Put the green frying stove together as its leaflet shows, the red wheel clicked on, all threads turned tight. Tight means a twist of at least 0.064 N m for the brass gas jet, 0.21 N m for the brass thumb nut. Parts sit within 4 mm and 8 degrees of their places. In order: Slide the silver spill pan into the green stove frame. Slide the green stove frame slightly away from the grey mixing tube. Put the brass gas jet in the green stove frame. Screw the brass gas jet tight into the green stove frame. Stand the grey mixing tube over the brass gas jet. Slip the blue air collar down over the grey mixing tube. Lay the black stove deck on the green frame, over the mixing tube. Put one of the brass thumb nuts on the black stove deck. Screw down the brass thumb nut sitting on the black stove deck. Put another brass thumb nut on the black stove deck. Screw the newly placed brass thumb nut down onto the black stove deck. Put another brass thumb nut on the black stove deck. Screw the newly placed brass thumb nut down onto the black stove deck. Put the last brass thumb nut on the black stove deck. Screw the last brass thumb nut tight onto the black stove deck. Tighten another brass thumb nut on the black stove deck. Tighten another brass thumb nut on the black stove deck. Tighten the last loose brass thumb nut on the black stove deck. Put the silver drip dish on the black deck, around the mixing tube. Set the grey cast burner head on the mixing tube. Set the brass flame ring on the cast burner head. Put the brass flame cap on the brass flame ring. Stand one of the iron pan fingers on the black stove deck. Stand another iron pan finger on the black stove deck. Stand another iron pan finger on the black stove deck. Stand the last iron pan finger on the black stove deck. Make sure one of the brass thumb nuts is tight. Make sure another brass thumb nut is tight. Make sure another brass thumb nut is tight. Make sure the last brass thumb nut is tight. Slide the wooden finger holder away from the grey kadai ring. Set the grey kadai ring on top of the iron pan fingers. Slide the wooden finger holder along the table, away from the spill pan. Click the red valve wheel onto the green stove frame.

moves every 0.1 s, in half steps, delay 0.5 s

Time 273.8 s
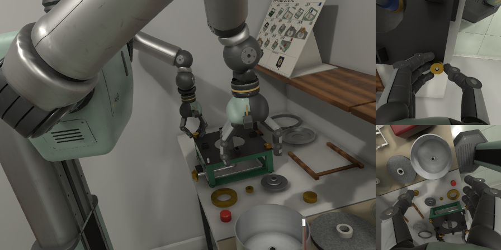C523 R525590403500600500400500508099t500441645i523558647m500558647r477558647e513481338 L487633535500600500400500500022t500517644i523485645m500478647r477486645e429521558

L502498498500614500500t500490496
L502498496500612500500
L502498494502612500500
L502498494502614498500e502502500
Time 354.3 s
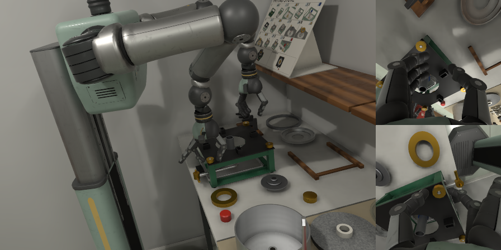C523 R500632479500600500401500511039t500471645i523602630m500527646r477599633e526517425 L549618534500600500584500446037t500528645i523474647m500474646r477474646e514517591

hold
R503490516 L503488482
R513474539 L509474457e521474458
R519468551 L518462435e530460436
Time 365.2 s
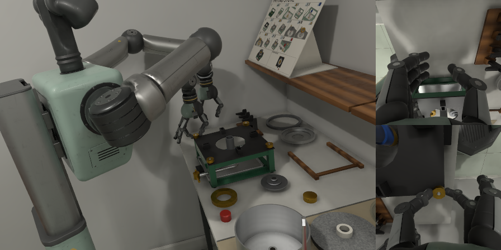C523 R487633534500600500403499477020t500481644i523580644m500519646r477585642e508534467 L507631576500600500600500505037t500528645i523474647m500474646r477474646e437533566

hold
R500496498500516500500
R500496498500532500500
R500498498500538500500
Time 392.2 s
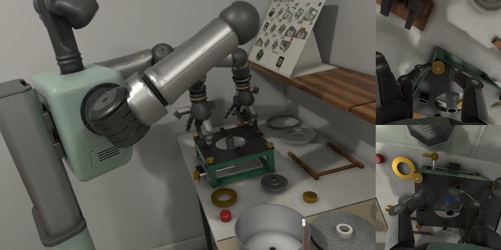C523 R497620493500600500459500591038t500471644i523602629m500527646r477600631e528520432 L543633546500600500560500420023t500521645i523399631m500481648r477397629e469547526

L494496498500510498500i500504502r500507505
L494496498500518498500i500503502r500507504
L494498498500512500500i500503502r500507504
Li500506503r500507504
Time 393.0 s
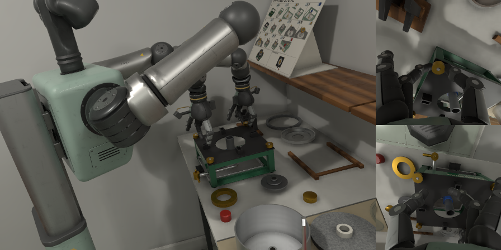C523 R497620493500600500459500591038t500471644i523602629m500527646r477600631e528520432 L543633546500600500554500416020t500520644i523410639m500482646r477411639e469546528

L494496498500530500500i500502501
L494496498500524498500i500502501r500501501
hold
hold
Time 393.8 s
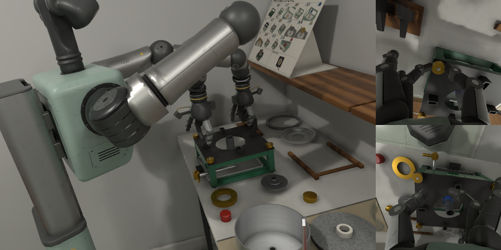C523 R497620493500600500459500591038t500471644i523602629m500527646r477600631e528520432 L543633546501600500539500408020t500520644i523419644m500482646r477422645e468544529

L496496500500518500500
hold
hold
hold
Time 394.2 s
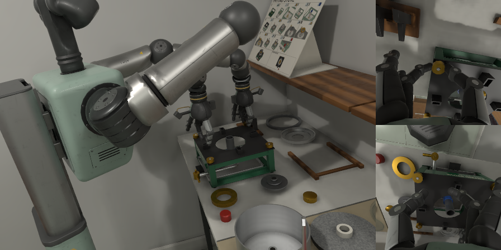C523 R497620493500600500459500591038t500471644i523602629m500527646r477600631e528520432 L543633546500600500526500403020t500520644i523419644m500482646r477422645e468543529

hold
hold
L494494502
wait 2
L496496500500518500500
L496496500500534500500
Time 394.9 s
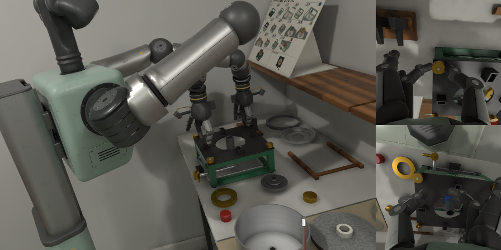C523 R497620493500600500459500591038t500471644i523602629m500527646r477600631e528520432 L543633546500600500519500402020t500520644i523419644m500482646r477422645e468542528

L496496500500526500500
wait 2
L494496500500510498500
L494496500500516498500
hold
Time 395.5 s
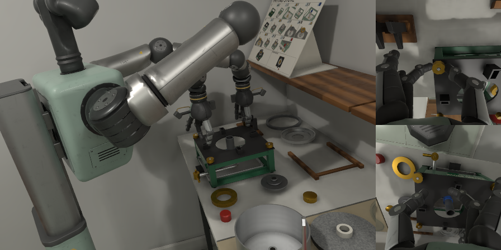C523 R497620493500600500459500591038t500471644i523602629m500527646r477600631e528520432 L543633546500600500505500400020t500520644i523419644m500482646r477422645e468541528

hold
L496496500500504500500t500482493m500526488
Lt500494498m500509497
Lt500501500m500500501
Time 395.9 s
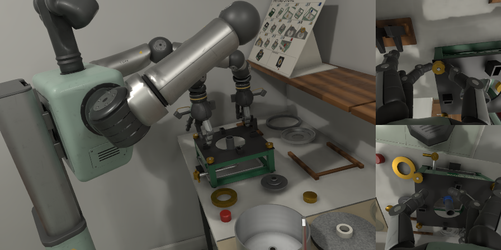C523 R497620493500600500459500591038t500471644i523602629m500527646r477600631e528520432 L543633546500600500499500400020t500521644i523419644m500482646r477422645e467540529

L494492500m500499500
L494472500
L494454500t500500499m500499499
L496464498t500502500i500499499m500497500r500498499
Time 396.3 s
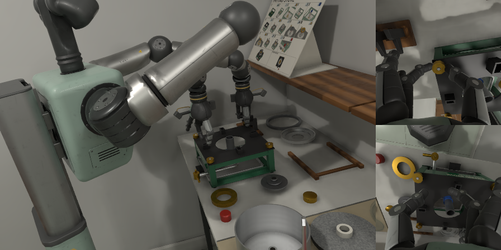C523 R497620493500600500459500591038t500471644i523602629m500527646r477600631e528520432 L543633546500600500497500400021t500521644i523419644m500482646r477422645e468540529

Lt500506500i500489493m500492500r500487493
Li500486492r500483490
Lt500505501i500487492r500483489
Li500487491r500487491
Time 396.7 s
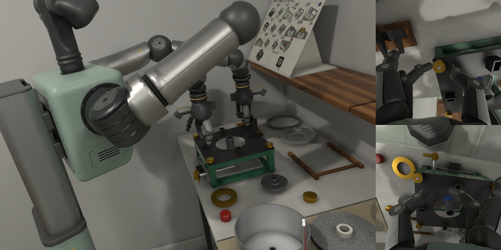C523 R497620493500600500459500591038t500471644i523602629m500527646r477600631e528520432 L543629546500600500496500400024t500523644i523419644m500481646r477422645e467537529

Li500494495r500490493
hold
L496500498i500496497r500497497
L496500498i500496497
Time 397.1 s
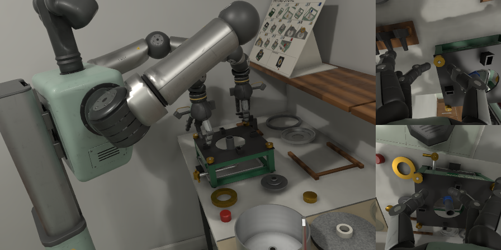C523 R497620493500600500459500591038t500471644i523602629m500527646r477600631e528520432 L543626546500600500496500400035t500527644i523408638m500475646r477410639e467536528

Lr500497497
Li500497497
Li500497497
R514498499500510500500
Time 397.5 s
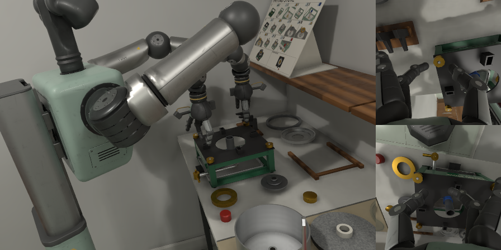C523 R497620493500600500459500591038t500471644i523602629m500527646r477600631e528520432 L543626546500600500496500400038t500529645i523403634m500473646r477399631e467536528

R542496497500524500500 Li500496496
R572496493500536500500
R594496492500546500500 Li500497497
R604496491500552500500e514510469
R606496493500554498500e510508475
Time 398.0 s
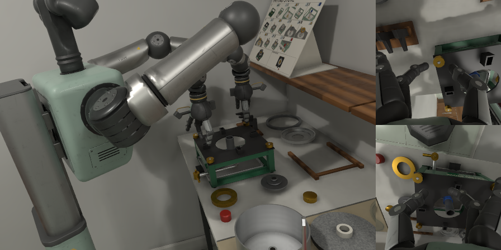C523 R497620493500600500459500591038t500471644i523602629m500527646r477600631e528520432 L543627546500600500496500400038t500529645i523400632m500473646r477400631e467536528

R604494493500554498500e509512483 Li500497498
R604496493500556498500e509518491
R602500493500558498500e508520499 Li500496496
R600510493500558498500e507524510 Li500498498
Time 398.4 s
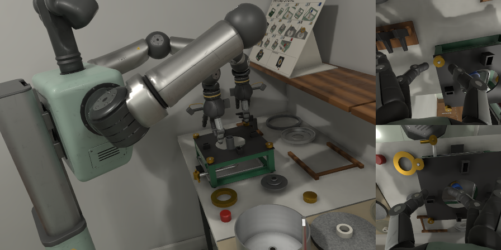C523 R515619492499600500489500599038t500471644i523602629m500527646r477600631e532522423 L543627546500600500496500400038t500529645i523401632m500473646r477400631e467536528

R580520495500550498500e507528514
R546534497500540500500e507532516
R518532499500524498500
R504516498500510498500
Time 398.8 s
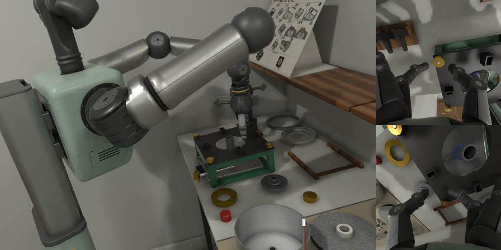C523 R539619491500600500531500595038t500471644i523602629m500527646r477600631e534525420 L543627546500600500496500400038t500529645i523399631m500473646r477400631e467536528

R498500500
hold
hold
hold
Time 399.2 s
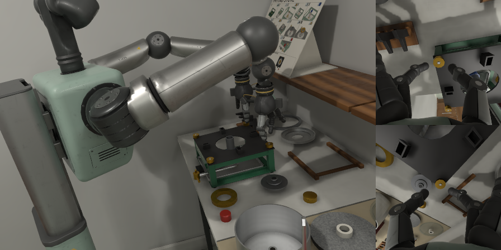C523 R554625490499600500562501578038t500471644i523602629m500527646r477600631e535531422 L543627546500600500496500400038t500529645i523397629m500473646r477400631e467536528

hold
R496498502
hold
hold
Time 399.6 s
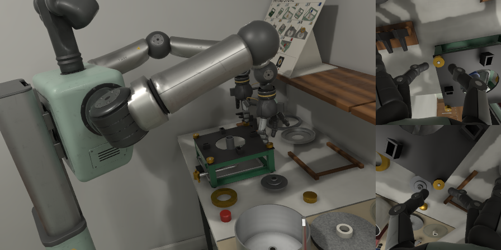C523 R554626490500600500564500577038t500471644i523602629m500527646r477600631e536531422 L543626546500600500496500400038t500529645i523397629m500473646r477400631e467536528

hold
R494512500500506500500
R494528500500512500500
R494532500500512500500
R496526502500512500500
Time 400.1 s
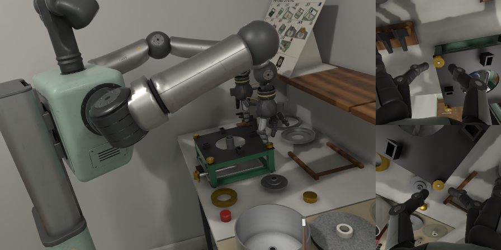C523 R554626491500600500564500577038t500471644i523602629m500527646r477600631e536531422 L543627546500600500496500400038t500529645i523397629m500473646r477400631e467536528

R496514500
hold
hold
hold
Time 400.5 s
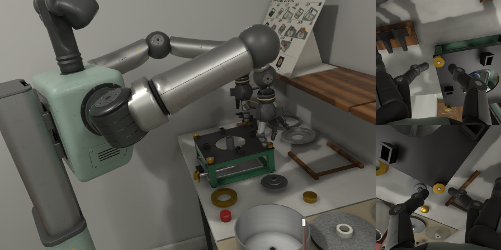C523 R554631491500600500569500573038t500471644i523602629m500527646r477600631e536535422 L543627546500600500496500400038t500529645i523397629m500473646r477400631e467536528

hold
hold
R498500500t500502500m500497500r500502498
Rt500506500m500494500
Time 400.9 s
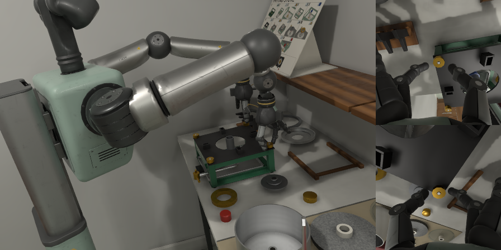C523 R554633491500600500571500570038t500471644i523602629m500527646r477600631e537536423 L543627546500600500496500400038t500529645i523397629m500473646r477400631e467536528

Rt500509500m500490500
Rt500511500m500489500r500503497
Rt500511500m500490500
Rt500500499i500499501m500496499r500503497
Rt500508496i500496504m500483492r500501499
Rt500516492i500494505m500470484r500498502
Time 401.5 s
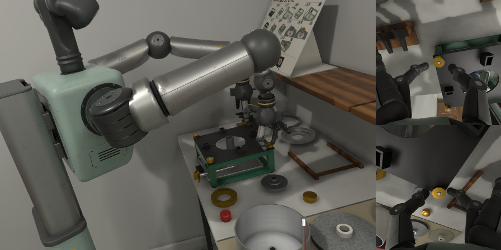C523 R554633491500600500571500570029t500475644i523602629m500523646r477599632e537536423 L543627546500600500496500400038t500529645i523397629m500473646r477400631e467536528

Rt500520490i500494505m500466481r500495504
R496498498500502498500t500522490i500494505m500466482r500494504
R496496498500510498500i500494505r500494504
R496496500500516500500t500521491i500493505r500494504
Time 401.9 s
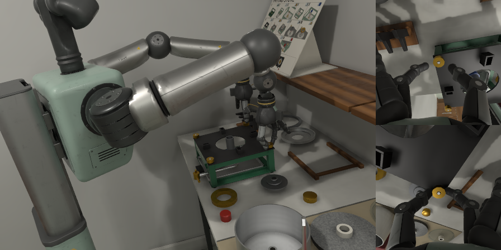C523 R554633491500600500571500570023t500479645i523602629m500520648r477599632e537536423 L543627546500600500496500400038t500529645i523397629m500473646r477400631e467536528

R496498500500512500500r500493504
hold
Ri500496503r500494503
Ri500495503r500494503
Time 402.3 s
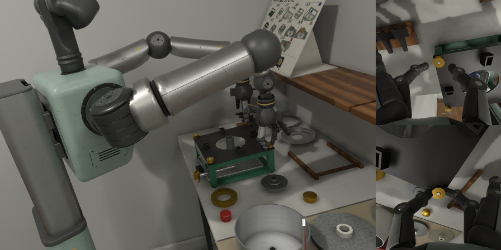C523 R554633491500600500573500568020t500481643i523595635m500518646r477592638e537536423 L543627546500600500496500400038t500529645i523397629m500473646r477400631e467536528

R496496498500504500500r500494503
R496496498500518500500i500499500r500494503
R496496500500530500500i500499500
R496496500500522500500i500498501
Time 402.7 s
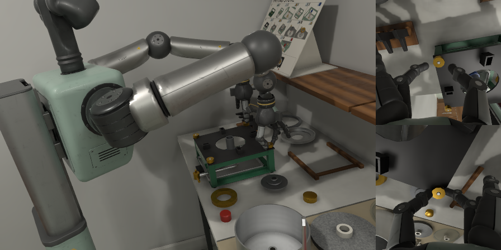C523 R554633491500600500577500564020t500481643i523589639m500518646r477586641e537537423 L543627546500600500496500400038t500529645i523397629m500473646r477400631e467536528

Ri500496502
R496496498498502500500
hold
Ri500497501
